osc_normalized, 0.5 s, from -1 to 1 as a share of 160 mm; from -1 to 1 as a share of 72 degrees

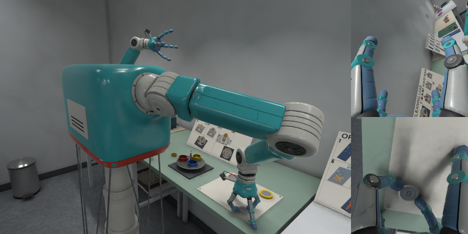R 300 -388 3, 0 1 -100, 83 -55 0, 29, tips 0 -21 111, 88 0 116, 0 21 111, -87 0 116. L 432 189 614, 37 -93 -7, -93 -37 5, 126, tips 0 73 123, 73 0 123, 0 -73 123, -73 0 123. Base. Camera -322 -720 532, 64 73 -26, 75 -66 0

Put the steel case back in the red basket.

[0.003, 0.474, 0.176, -0.021, -0.161, -0.001, 0.78, 0.000, 0.008, -0.004, 0.008, 0.000, -0.001, 0.000, 0.000, 0.000, 0.003, 0.000, 0.009, 0.000, 0.000, 0.000, 0.000, 0.000, 0.000, -1.00, 0.000, 0.000, 0.000, 0.000, 0.000, 0.000, 0.000, 0.000, 0.000, 0.000, 0.000, 0.000, 0.000, 0.000, 0.000]
